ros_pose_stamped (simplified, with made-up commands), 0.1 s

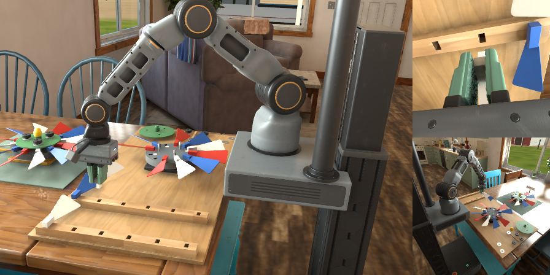R 519 208 866, 1 4 -100, 100 1 1, 13. Base. Camera 78 1111 1353, 15 -92 -35, -98 -18 4
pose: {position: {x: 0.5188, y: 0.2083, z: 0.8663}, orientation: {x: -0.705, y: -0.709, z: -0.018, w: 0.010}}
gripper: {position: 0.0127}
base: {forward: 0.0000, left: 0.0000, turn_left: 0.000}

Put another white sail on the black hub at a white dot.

pose: {position: {x: 0.5125, y: 0.1789, z: 0.8875}, orientation: {x: -0.690, y: -0.723, z: -0.015, w: 0.009}}
gripper: {position: 0.0000}
